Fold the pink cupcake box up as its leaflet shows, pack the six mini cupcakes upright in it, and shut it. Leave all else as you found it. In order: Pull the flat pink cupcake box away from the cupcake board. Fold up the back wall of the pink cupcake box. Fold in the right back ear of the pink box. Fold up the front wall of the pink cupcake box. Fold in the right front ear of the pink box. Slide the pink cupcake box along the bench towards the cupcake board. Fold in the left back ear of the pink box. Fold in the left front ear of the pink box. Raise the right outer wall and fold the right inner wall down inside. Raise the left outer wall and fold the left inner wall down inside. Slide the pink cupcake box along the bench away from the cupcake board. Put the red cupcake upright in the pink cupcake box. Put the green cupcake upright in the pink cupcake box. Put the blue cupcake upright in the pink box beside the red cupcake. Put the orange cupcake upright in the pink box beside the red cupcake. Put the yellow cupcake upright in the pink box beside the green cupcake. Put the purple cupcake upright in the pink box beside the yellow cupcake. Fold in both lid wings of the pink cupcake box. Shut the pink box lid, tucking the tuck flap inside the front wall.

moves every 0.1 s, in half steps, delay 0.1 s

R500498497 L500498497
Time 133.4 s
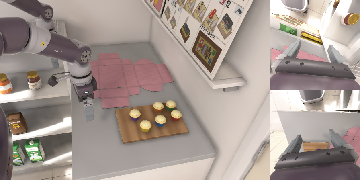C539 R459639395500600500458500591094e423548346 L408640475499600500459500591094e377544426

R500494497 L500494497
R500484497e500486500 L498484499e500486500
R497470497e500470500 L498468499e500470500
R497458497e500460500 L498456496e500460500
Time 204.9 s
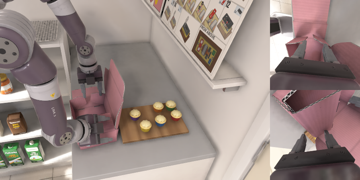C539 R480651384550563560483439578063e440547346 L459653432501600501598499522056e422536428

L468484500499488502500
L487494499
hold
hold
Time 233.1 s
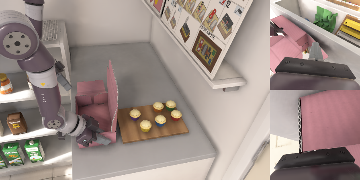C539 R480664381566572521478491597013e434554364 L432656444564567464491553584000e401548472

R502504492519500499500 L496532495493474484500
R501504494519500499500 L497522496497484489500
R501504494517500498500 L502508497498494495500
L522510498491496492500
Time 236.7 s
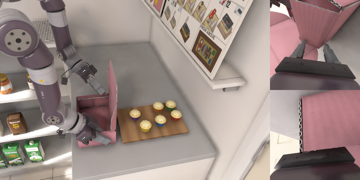C539 R480664382567572514479501598013e432554367 L471651430567560457487567573062e419548451

L508506493529496498500
L504506493531496499500
L502506492533496498500
L499508493533496498500
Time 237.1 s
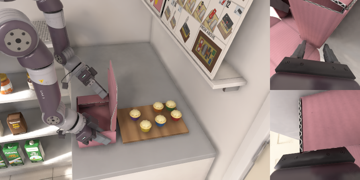C539 R480664382567573514479501598013e432554367 L472652430570566473486550585060e420546443

L498508492535496499500e509496452
L498508495534496501500e509496452
L497510496535498503497e505500455
L497510496535498503500e503504454
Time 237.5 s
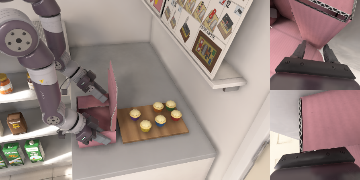C539 R480664382567573514479501598013e432554368 L473654429570571492484527595060e421545433

L497508496535498503500e504506452
L498510499535500503494e507510456
L499512502534500505492e509512459
L497512505534498505500
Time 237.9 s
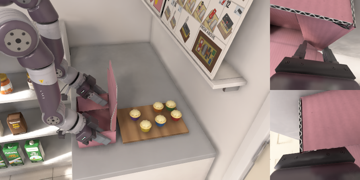C539 R480664381567573514479501598013e432554367 L473657429569572510484502599052e422546423

L497514505533498507496
L498514508534498510500
L497512510532500509500
L498506508520500505500
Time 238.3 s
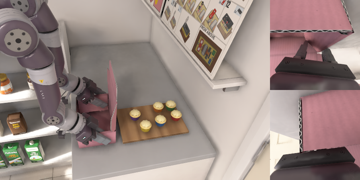C539 R480664381567573514479501598013e432554367 L472659430564571529484476596048e424549415

hold
L499500502
L500500500500500500495
hold
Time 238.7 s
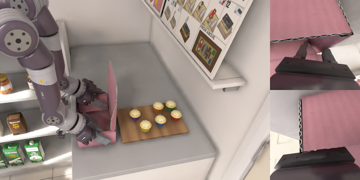C539 R480664381567573514479501598013e432554367 L472660431564570533484470594048e425550413

hold
hold
L500500500500498500490
L498500503
R501502503 L497502505500500500490
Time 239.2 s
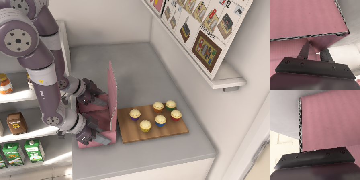C539 R480664381567573514479501598013e432554367 L472660431563570533484470594037e425550413

L497504510498500499490
L498506512498500499490
L499506511500498500490
L498508508500496500490
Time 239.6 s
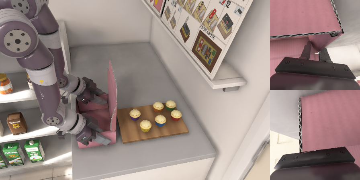C539 R480664381567572514479501598013e432554367 L472659432564570530485473595028e424550415

L499508506488498498490
L500510504473498494490
L501510503468498491490
L502508501470498492492
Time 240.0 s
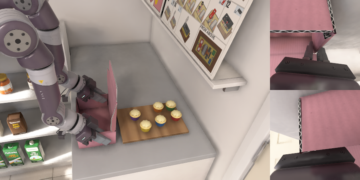C539 R480664381568572514479501598013e432554367 L471659433566572522484485598017e424549420

L500508500481498496493
L502506501494498499493
L502506501500498500494
hold
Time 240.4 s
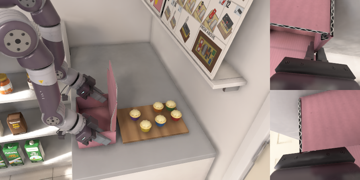C539 R480664381568572514479501598013e432554367 L471659433569572512483500599013e423549425

hold
L500506500
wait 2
L500524500498502499506
L500542500500502500500
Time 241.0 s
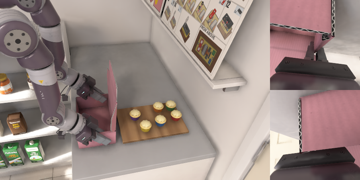C539 R480664381568572514479501598013e432554367 L471659433569572513482499598013e423549425

L501550503503500502506
L500548504510502506506
L501530507514504503500
L500532512515502502500
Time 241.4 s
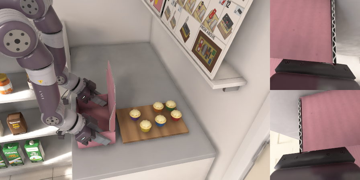C539 R479664381568572514479501598013e432554368 L471665433567572516482495598015e425554424

L500534512514502499500
L501536514513500498514
hold
L503534511507500492500
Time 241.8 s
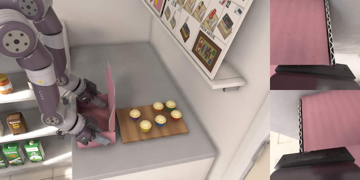C539 R479664381568572514479500598013e432554368 L471666434564574520484488598030e426554423

hold
hold
L504508497489500487506
L501482489475500484500
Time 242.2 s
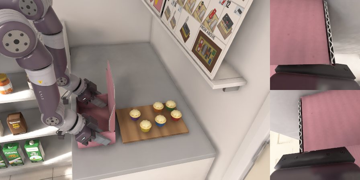C539 R479664381568572514479500598013e432554368 L470666434563575520484488598036e426554422

L490450490482500483500
L474422492
L466416490
L467420493499500497500
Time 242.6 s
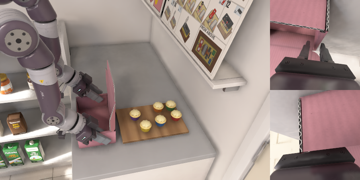C539 R480664382568572515478501598013e432554367 L467654432567573512483499599036e421545424

L475446507494502510500
L479472520489506524503
L481484530492502535500
L478484536497498537500
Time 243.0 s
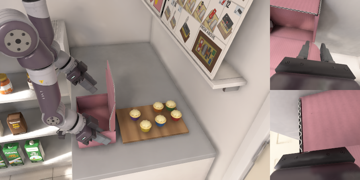C539 R480664382568572515478501598013e432554367 L461645434559581507485503599039e412531428

L474482534497498537500
L475482532497498537500
L477482533496498539500
L477482533496500539500
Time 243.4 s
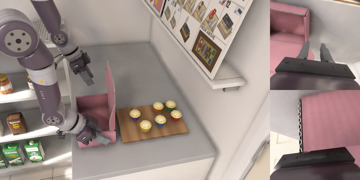C539 R480664382568572515478501598013e432554367 L457641442534594506483500599039e407524432

L479482534495504534500
L481482530492508527500
L488480525486516513500
L493482521481526501500
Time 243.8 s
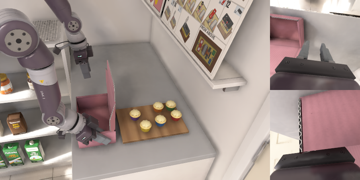C539 R480664382567572515478501598013e432554367 L452637449512599500487502599039e407523437

L495484520478530494500
L497484517481528494500
L497490510489518496500
hold
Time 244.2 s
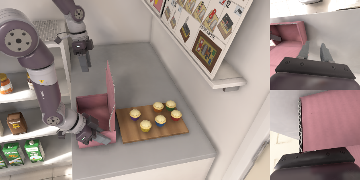C539 R480664382567572515478501598013e432554367 L452634453514597482508517598039e404523444

hold
L499498497501500498500
hold
hold
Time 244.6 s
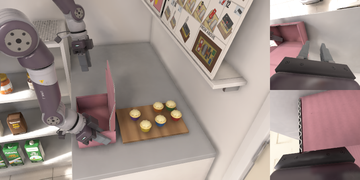C539 R480664382567572515478501598013e432554367 L452634453514597482509517598039e404523445

B500501501
B501509504
B502523510
B503538518
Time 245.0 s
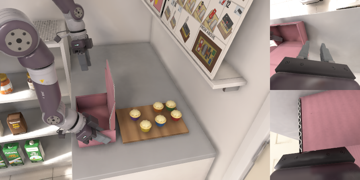C539 R479664384567572516477500597013e432554369 L451634455514597482508517598039e403523447

B503548523
B503554525
B503553525
B503546522
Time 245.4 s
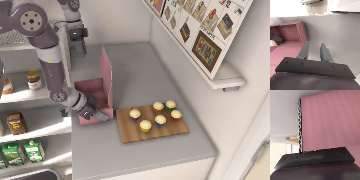C539 R474664415566573520470501595013e429553393 L441634485516597483501518598039e395523469

B503534517
B502519509
B504506504
B515500505
